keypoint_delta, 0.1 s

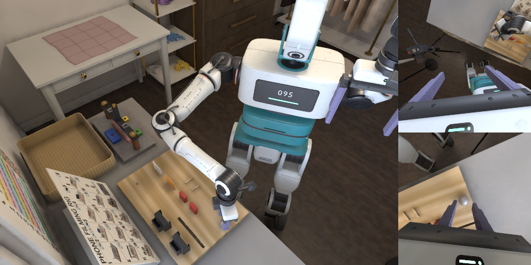R 81 976 442, 0 100 0, 17 0 -98, 47. L 398 516 490, 0 100 0, -95 0 32, 128. Base. Camera 1052, -1 75 67, 100 1 0

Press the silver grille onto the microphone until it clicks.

R502515501500500499500500499
